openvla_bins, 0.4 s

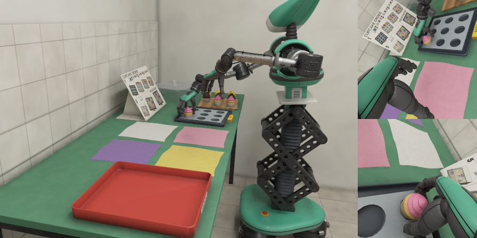R 50 -35 1908, -2 95 30, -86 14 -49, 73, tips 15 2 125, 24 91 126, 7 90 125, -10 41 65, -22 41 57. L 174 -120 1548, -1 96 30, 52 26 -81, 96, tips 15 12 123, 21 -106 124, 4 -106 125, -13 -107 122, -28 -104 102. Base. Camera 585, 2 -95 -30

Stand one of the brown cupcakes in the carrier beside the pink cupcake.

128 105 121 128 128 128 196 128 128 128 128 128 128 128 128 128 128 128 128 129 126 130 128 128 128 128 128 128 255 128 128 128 128 128 128 128 128 128 128 128 128 128 128 128 128 128 128
